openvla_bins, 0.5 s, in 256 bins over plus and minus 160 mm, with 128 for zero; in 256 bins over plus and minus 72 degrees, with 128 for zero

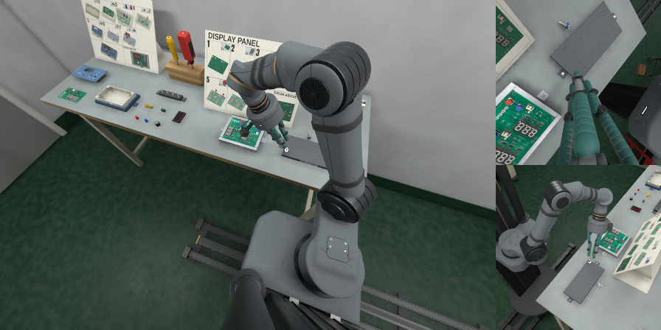R 134 -90 682, 49 44 75, 82 6 -57, 21. Base. Camera 635, 0 -47 -88

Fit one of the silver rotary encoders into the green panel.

143 126 115 141 83 126 42 128 128 128
